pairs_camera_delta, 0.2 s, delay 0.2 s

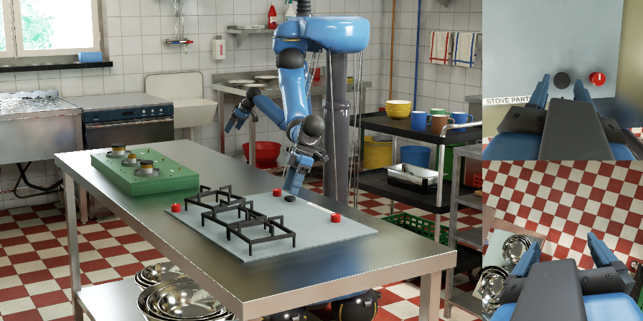R -43 -165 3428, -47 74 48, 54 -20 82, 94. L 166 95 2233, -32 94 11, -28 -21 94, 49. Base. Camera 650, -1 -97 -23

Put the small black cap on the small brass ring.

L: position x=-1 y=+18 z=+4 | base forward=+0 left=+0 turn_left=+0.0
